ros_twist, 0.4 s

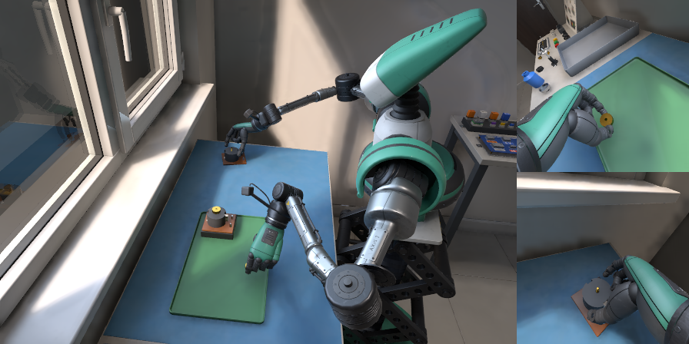R 617 -220 50, 26 39 -89, 84 -55 0, 48, tips 15 4 125, 15 89 126, 6 44 71, -10 40 62, -22 40 55. L 369 329 52, 25 1 -97, 2 -100 0, 11, tips 15 -27 124, 16 -61 125, 6 -44 64, -10 -42 56, -22 -42 51. Base. Camera 194 963 835, 21 -79 -58, -96 -29 4

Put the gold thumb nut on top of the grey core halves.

right_twist: {linear: {x: -0.013, y: -0.032, z: 0.058}, angular: {x: -0.20, y: -0.08, z: 0.64}}
right_gripper: {position: 0.047}
right_thumb: {thumb_x: 0.000, thumb_y: 0.000, thumb_z: 0.000}
right_index: {index_x: 0.000, index_y: 0.000, index_z: 0.000}
right_middle: {middle_x: 0.000, middle_y: 0.000, middle_z: 0.000}
right_ring: {ring_x: 0.001, ring_y: -0.001, ring_z: 0.003}
right_little: {little_x: 0.002, little_y: 0.000, little_z: 0.006}
left_twist: {linear: {x: 0.093, y: -0.172, z: 0.029}, angular: {x: 0.02, y: 0.00, z: -0.55}}
left_gripper: {position: 0.000}
left_thumb: {thumb_x: 0.000, thumb_y: 0.000, thumb_z: 0.000}
left_index: {index_x: 0.000, index_y: 0.000, index_z: 0.000}
left_middle: {middle_x: 0.000, middle_y: 0.000, middle_z: 0.000}
left_ring: {ring_x: 0.001, ring_y: -0.005, ring_z: -0.002}
left_little: {little_x: 0.000, little_y: 0.000, little_z: 0.000}
cmd_vel: {linear: {x: 0.000, y: 0.000}, angular: {z: 0.000}}
